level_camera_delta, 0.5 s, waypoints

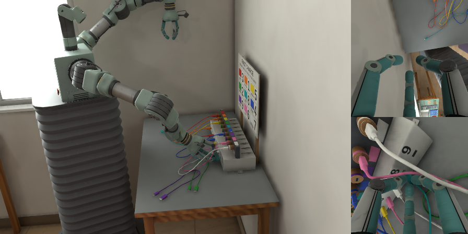R 125 863 1513, 77 64 4, -64 77 -3, 10, tips 0 -14 146, 11 6 145, -11 6 145. L -46 375 2043, 0 100 0, 37 0 -93, 30, tips 0 23 147, 20 -11 147, -20 -11 147. Camera 902, -3 39 92, 100 7 0

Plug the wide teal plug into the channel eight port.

R499502500500501495519t500491501i509505501m491505501 L500500500500500500501t500500500i501500500m500500500
